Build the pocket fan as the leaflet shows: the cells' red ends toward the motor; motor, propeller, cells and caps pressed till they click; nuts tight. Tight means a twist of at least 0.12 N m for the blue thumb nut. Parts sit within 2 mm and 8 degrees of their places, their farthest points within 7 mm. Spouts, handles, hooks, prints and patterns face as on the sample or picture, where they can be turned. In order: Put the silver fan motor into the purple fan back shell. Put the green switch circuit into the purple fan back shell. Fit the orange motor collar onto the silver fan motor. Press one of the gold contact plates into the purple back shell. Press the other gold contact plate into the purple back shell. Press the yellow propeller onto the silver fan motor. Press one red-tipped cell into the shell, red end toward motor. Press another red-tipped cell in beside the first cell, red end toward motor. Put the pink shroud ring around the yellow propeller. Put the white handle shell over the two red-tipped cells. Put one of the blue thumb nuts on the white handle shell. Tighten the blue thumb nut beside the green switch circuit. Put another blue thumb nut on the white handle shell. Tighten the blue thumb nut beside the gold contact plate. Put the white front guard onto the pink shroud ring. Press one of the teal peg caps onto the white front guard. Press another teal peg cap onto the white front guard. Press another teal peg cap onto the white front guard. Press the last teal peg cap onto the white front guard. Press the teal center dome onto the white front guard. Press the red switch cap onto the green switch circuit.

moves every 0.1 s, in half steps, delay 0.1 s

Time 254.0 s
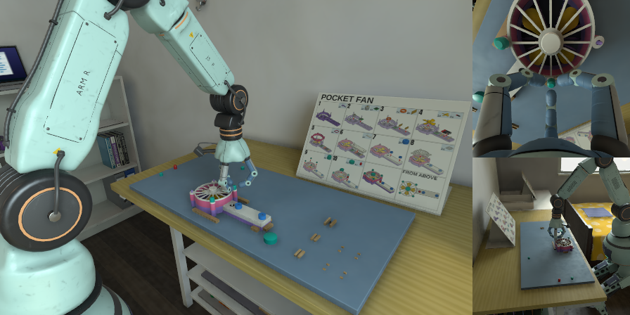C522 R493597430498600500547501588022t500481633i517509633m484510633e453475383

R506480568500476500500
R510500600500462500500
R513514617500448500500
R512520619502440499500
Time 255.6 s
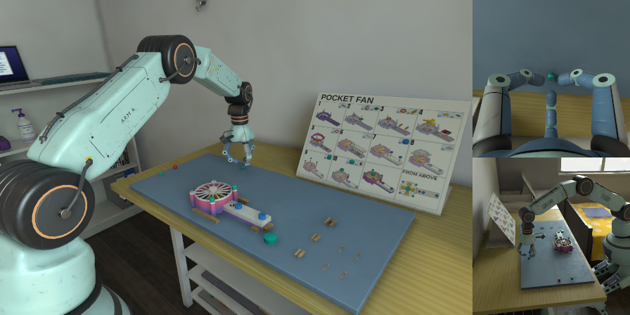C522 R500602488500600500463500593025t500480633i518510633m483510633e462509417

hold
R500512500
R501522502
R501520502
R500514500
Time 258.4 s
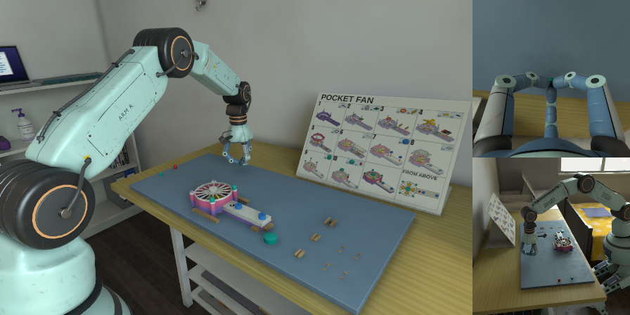C522 R499602485500600500460500592007t500488632i510506632m490506633e460503414

R451476404500450500500
R449482400498446501500
R450482402498446501500
R456486414498458501500
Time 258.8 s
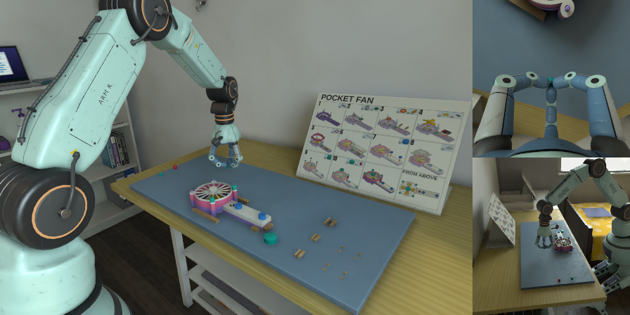C522 R487595463500600501427500569007t500488632i510506632m490506633e453484399

R463490427497468499500
R474496446497480499500
R483500466498492501500
R491506484
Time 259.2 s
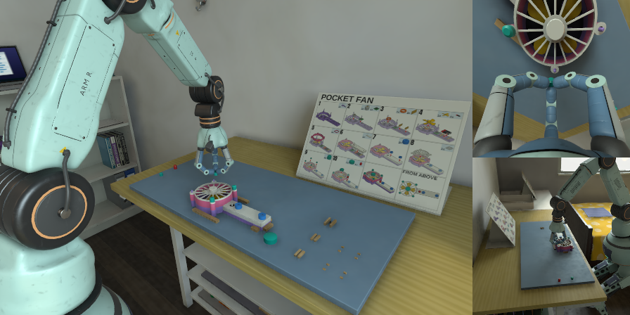C522 R479592447501600500412500548007t500488632i510506632m490506633e447475388

R497510495
hold
Ri496496497
hold
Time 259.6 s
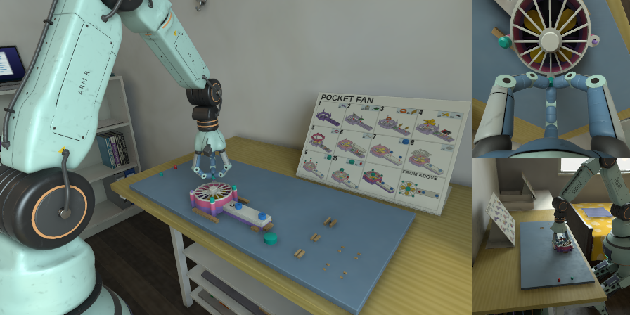C522 R478594444500600500412500547007t500488632i510506632m490506633e447474387

hold
hold
R501502502
R501502502498498501500
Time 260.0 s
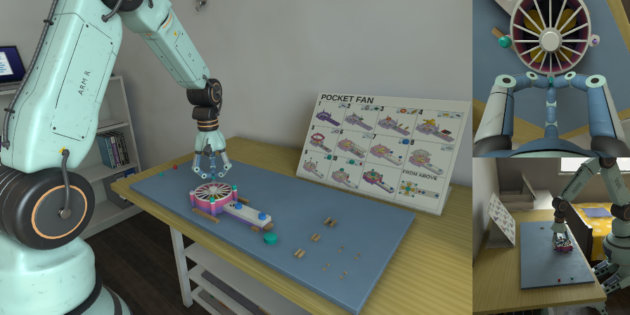C522 R478594445500600500412500547007t500488633i510506633m490506632e447474387

R501502502
R500504500
R500506500
R500506500
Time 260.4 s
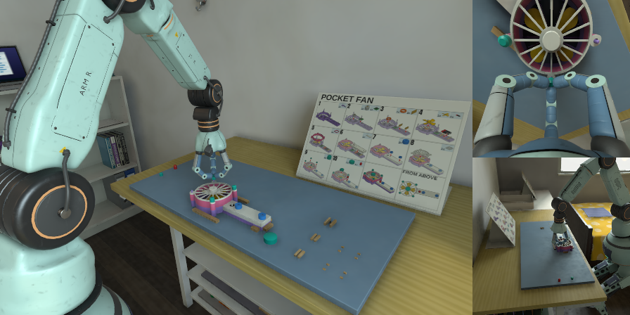C522 R478594445500600499412500547007t500488633i510506633m490506632e448475388

R500506500
R500506500
hold
hold
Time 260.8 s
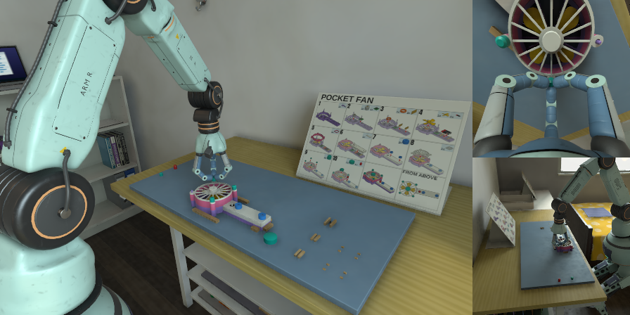C522 R478596445500600499412500547007t500488633i510506633m490506632e448476389

hold
R500506500t500509494i490492492m510493492
R500512500t500515489i483488484m518489484
R500516500t500519485i478485477m522486477
R500522500
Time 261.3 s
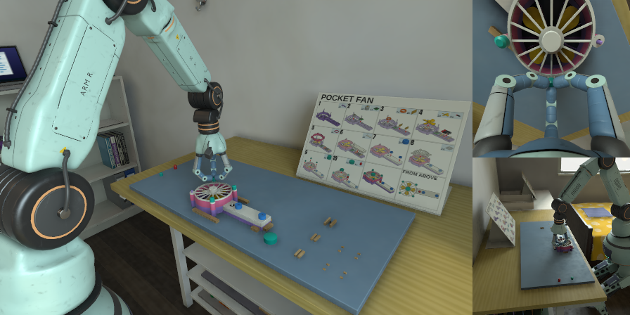C522 R478596445500600499412500547007t500488632i510506632m490506632e448476389

R499530498i476486477m523486477
R499534498t500518486
R498534501
R498532501
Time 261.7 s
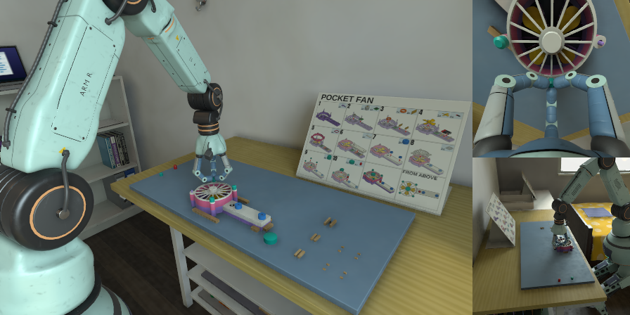C522 R478597445500600500412500547008t500488631i511506631m490507631e448476389

R499520498
R500510500
R500504500
R500500500
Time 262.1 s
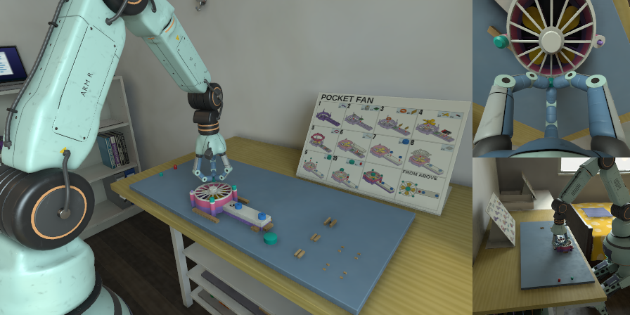C522 R478597445500600499412500547008t500488632i510506632m490506632e448476389

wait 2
Rt500514489i481489483m519489483
Rt500505497i493496495m507496495
R500500500t500499500i501500500m499500500
Rt500497500i503502500m497502500
Rt500494500i505503500m495503500
Rt500494500i506504500m494504500
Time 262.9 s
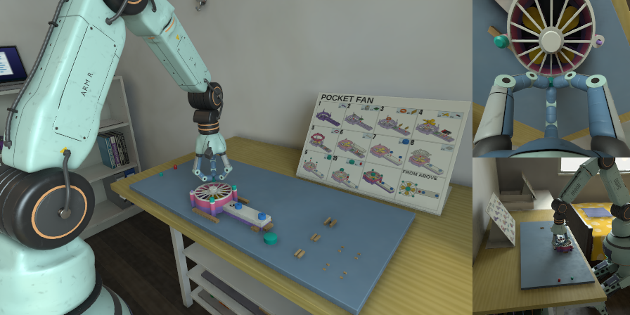C522 R478596445500600499412500547008t500488632i510506632m490506632e448476389

hold
Rm497501500
hold
hold
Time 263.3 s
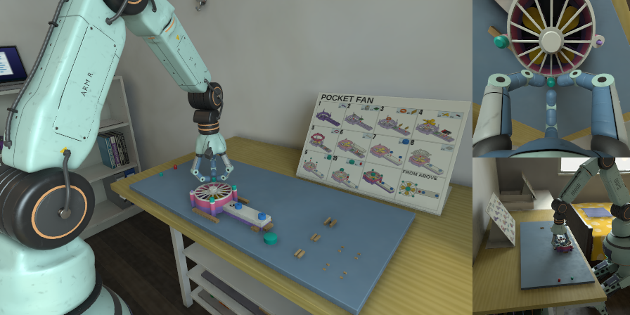C522 R478596445500600499412500547022t500481632i517510632m484509632e448476389

hold
R491484508t500499500i501500500m499501500
R478470517
R452478536500496500500
R427494557500494500500
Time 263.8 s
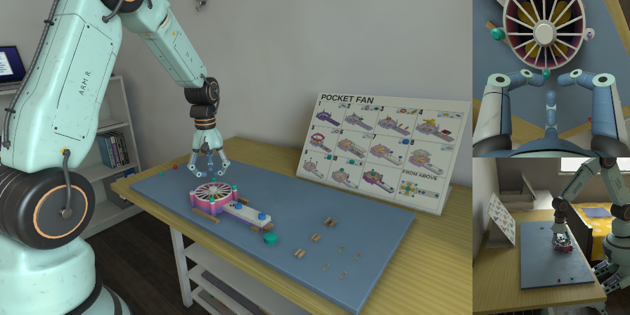C522 R474592448500600499411500546024t500480632i517510632m483510632e447475388

R414508567500492500500
R407516568500492500500
R407518568501490502500
R408518570503490501500
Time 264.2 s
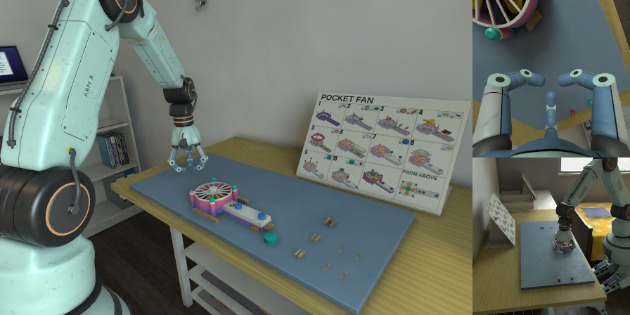C522 R455594462501600498409501541024t500480632i518510632m483510632e442478395

R408518570503490501500
R411518566501490502500
R420520561501492502500
R431518553503494501500
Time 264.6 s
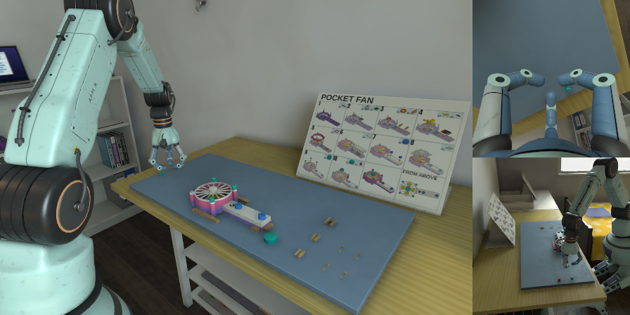C522 R438598476500600499406501535024t500480632i518510632m483510632e435484407

R452514536
R470512524
R486512512
R495512503
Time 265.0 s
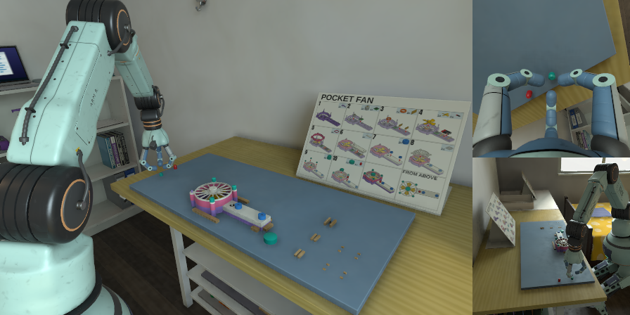C522 R427601485500600500405501532024t500480632i518510632m483510632e431490414

hold
R500502500
hold
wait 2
R501510502
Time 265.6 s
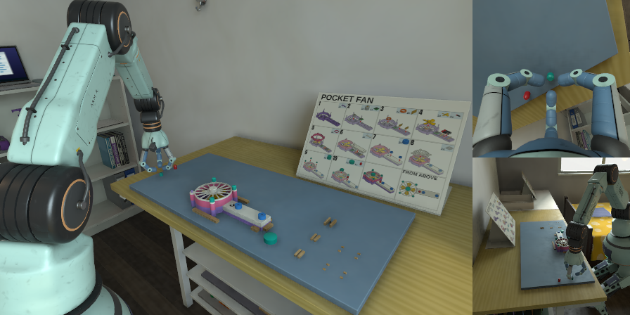C522 R426603485500600500405500532024t500480632i518510632m483510632e430491414

R501520502
R501518502
R501514502
R500510500
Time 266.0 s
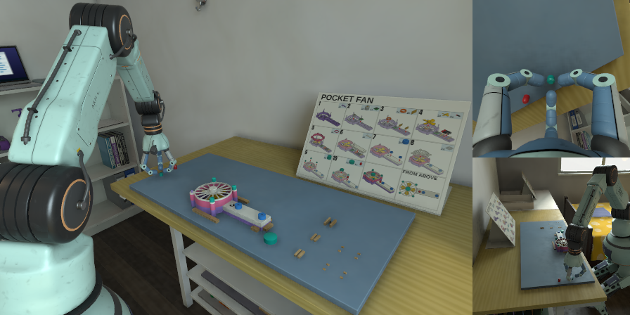C522 R427606485500600500405500532024t500480632i518510632m483510632e430492416

R500508500
hold
hold
hold
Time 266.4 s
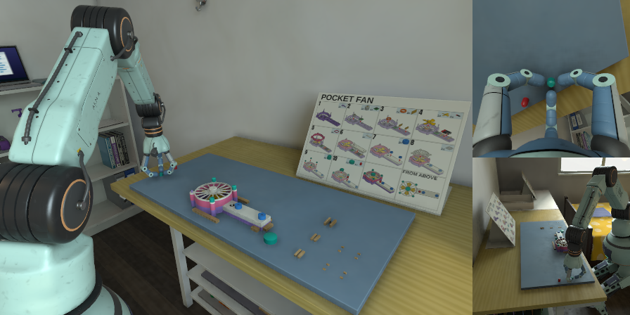C522 R427607486500600500405500532024t500480632i518510632m483510632e430493416

Rt500505500i496498500m504498500
hold
Ri496498500m504497500
Rt500504500i496498500m504497500
Ri496498500m504497500
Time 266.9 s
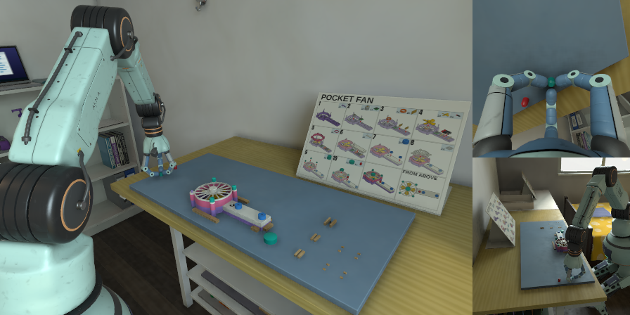C522 R427607486500600500405500532016t500485632i514508632m486508632e430493416

Rt500503500i496498500m504498500
Rt500504501i496498500m504498500
Rt500499501i499500500m501500500
Rt500501499i497498498m503499498
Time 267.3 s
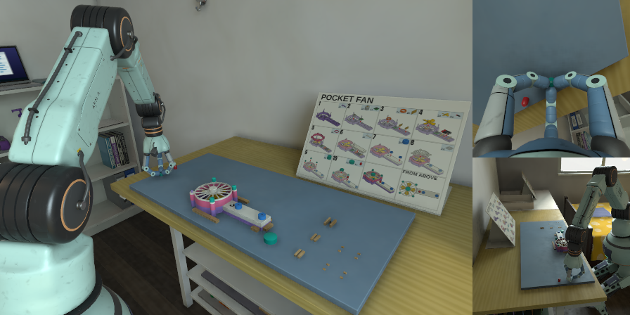C522 R427607486500600500405500532008t500489633i511506633m490506633e430493416

Rt500502497i495497496m505497496
Rt500502498
Ri496498497m504498497
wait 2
R505480493500496500500
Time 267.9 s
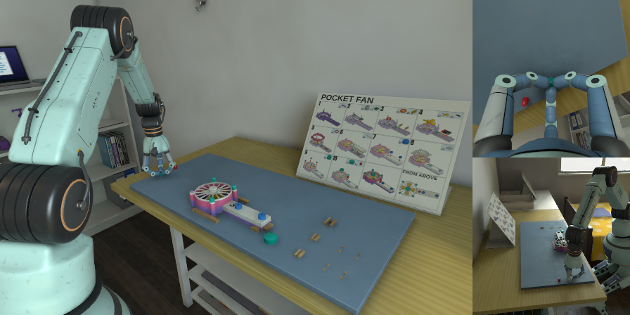C522 R427607486500600500405500532008t500488632i510506633m490505632e430493416

R513458481500490500500
R531454453500476500500
R550460426500460500500t500503498i495497497m505497497
R564470409500446500500
